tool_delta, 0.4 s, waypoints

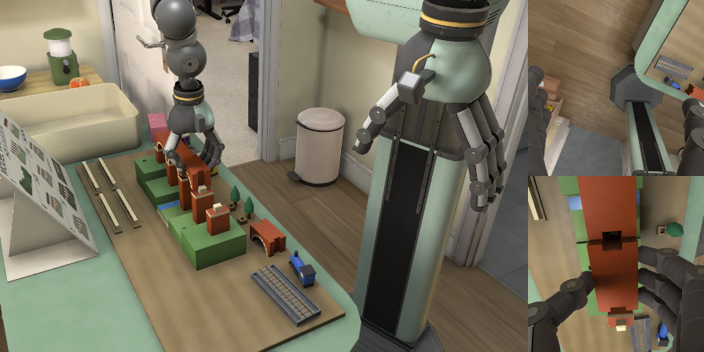R -136 561 950, 1 100 1, 87 -2 49, 36, tips 0 -28 144, 23 26 146, 0 26 146, -23 26 146. L 182 285 491, 0 100 0, -76 0 65, 126, tips 0 76 145, 23 -74 147, 0 -74 147, -23 -74 147. Base. Camera 729, 1 53 85, 100 -2 0

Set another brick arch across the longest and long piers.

R499500504500500500485t500523492i500488497m500488497r500487496 L500500500 B500500500
